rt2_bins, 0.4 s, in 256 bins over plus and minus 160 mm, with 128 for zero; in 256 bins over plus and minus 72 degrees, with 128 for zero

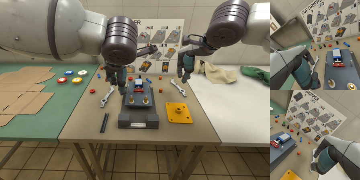R 743 -193 114, 0 0 -100, 100 9 0, 10, tips 21 37 153, 23 80 155, 9 55 93. L 683 84 88, 3 -1 -100, -85 -53 -2, 17, tips 24 -32 133, 26 -85 135, 9 -54 93. Base. Camera 266 2 392, 80 2 -60, 2 -100 0

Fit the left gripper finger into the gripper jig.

0 128 128 128 128 128 128 235 128 128 128 128 128 128 128 128 128 134 141 118 126 128 149 224 128 130 128 128 130 128 128 128 128 128 128 128
